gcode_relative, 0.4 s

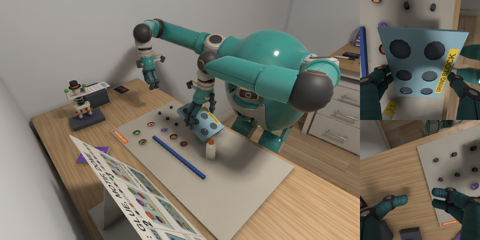R 424 -322 117, -1 0 -100, 24 97 0, 42, tips 0 -31 129, 12 29 131, -12 29 131. L 397 -25 76, -1 -14 -99, -100 0 1, 106, tips 0 63 147, 12 -60 147, -12 -60 147. Base. Camera 880 443 557, -51 -63 -59, -75 66 -5

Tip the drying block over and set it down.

T1 G91 G1 X0.0 Y0.0 Z0.0 A0.0 B0.0 C0.0 S42.3
T2 G91 G1 X-0.6 Y-13.0 Z13.8 A-16.2 B-0.1 C0.0 S90.9
